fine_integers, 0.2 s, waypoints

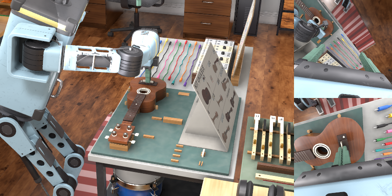R 439 120 891, 0 0 -100, 21 98 0, 2. L 365 282 1210, 0 0 -100, -42 91 0, 110. Base. Camera 494 -1782 1878, -3 87 -49, 100 4 1
43942,12034,89076,-3383,-31230,-13,200,36541,28205,121033,-6817,30647,-14,11000,0,0,0

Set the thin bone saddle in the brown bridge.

44004,11995,88978,-3594,-31204,-21,1200,36650,28180,121052,-6819,30652,-13,11000,-21,25,-2
